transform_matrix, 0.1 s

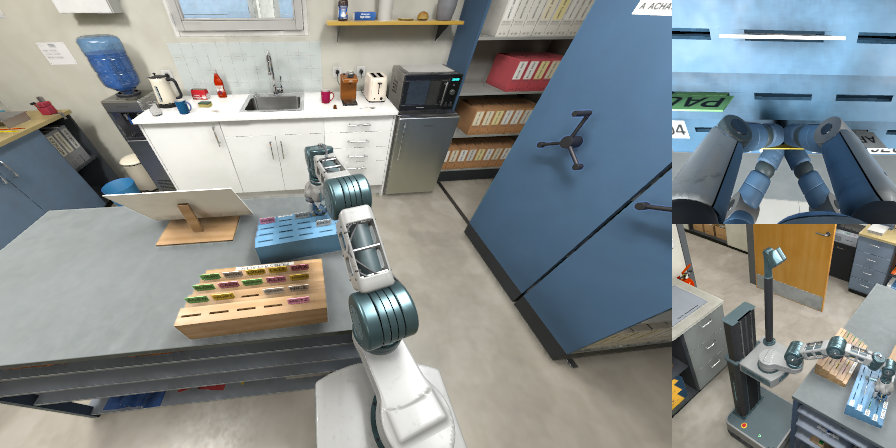R 745 163 78, 10 2 -99, 58 81 8, 4, tips 0 -11 156, 10 0 157, 0 12 156, -11 0 156. Base. Camera 22 156 704, 71 -6 -70, -9 -100 0
matrix: -0.806 0.583 0.101 0.745 0.588 0.809 0.022 0.163 -0.069 0.077 -0.995 0.078; gripper: 0.004; thumb: 0.000 -0.011 0.156; index: 0.010 0.000 0.157; middle: 0.000 0.012 0.156; ring: -0.011 0.000 0.156
base: 0.000 0.000 0.000

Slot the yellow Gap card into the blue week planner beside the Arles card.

matrix: -0.806 0.583 0.103 0.745 0.588 0.809 0.022 0.163 -0.070 0.079 -0.994 0.075; gripper: 0.000; thumb: 0.000 -0.004 0.152; index: -0.004 0.000 0.149; middle: 0.000 -0.002 0.149; ring: 0.002 0.000 0.149
